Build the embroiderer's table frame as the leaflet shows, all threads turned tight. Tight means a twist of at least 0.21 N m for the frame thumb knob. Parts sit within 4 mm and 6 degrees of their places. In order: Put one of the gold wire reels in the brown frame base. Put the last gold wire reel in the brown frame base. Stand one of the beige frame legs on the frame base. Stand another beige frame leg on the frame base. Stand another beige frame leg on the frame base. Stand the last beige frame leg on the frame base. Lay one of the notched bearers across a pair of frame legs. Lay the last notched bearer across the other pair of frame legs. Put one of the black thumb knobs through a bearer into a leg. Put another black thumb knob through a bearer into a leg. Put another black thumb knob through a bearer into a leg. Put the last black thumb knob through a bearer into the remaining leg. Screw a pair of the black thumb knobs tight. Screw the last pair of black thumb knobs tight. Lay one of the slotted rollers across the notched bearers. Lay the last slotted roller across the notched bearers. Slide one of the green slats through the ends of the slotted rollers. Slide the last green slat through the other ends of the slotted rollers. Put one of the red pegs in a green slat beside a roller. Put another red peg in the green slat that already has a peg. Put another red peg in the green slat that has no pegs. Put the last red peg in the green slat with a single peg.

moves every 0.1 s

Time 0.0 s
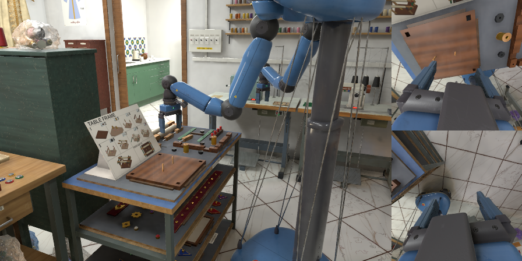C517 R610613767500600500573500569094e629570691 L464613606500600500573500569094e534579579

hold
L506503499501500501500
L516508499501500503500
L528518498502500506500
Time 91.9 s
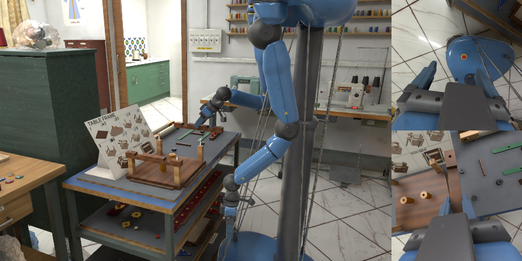C517 R496615631445579528547501589027e597585652 L532706535500600500515500599094e583586527

R499507489501495501500
R500505496501498501500
R500502499
R500500499500499500500
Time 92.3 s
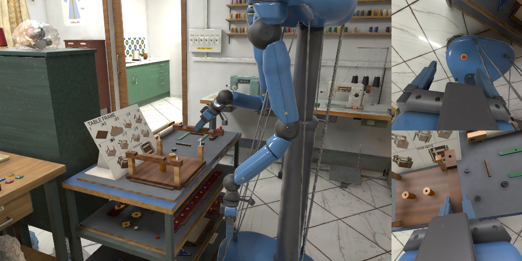C517 R495617627441576526540500592027e597585653 L532706535500600500515500599094e583586527

hold
R500500500
hold
hold
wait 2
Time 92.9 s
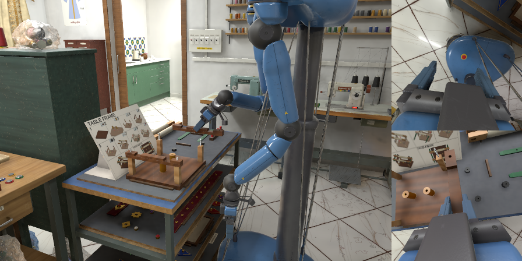C517 R495617626441577525539500592027e597585653 L532706535500600500515500599094e583586527

R490499498
R479499496
R472499494
R468500493
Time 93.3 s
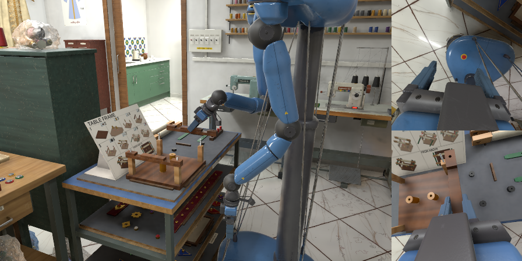C517 R486617625441577525539500592027e591587648 L532706535500600500515500599094e583586527

R467500494
R470499494
R477499495
R484500497500501500500
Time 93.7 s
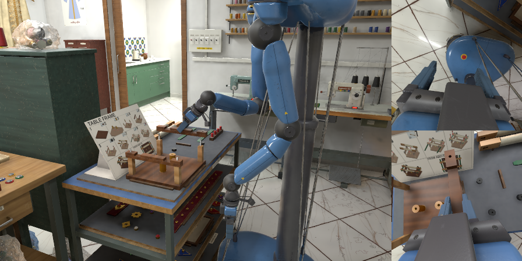C517 R473618622441577526540500592027e579589641 L532706535500600500515500599094e583586527

R491503498
R497505499
R499506500
R500507500
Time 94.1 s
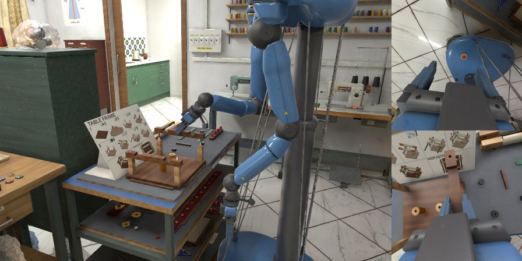C517 R472620622441577526540500592027e577590640 L532706535500600500515500599094e583586527

R501506500
R501504500
R500502500
hold
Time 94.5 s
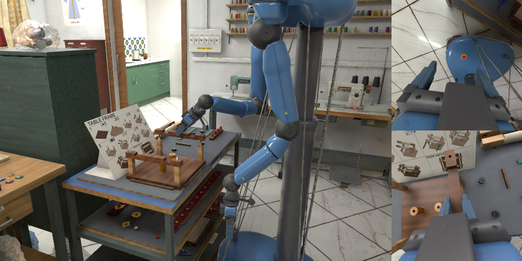C517 R472622622441577526540500592027e578590640 L532706535500600500515500599094e583586527

hold
R500509500
R500518500
R501519500
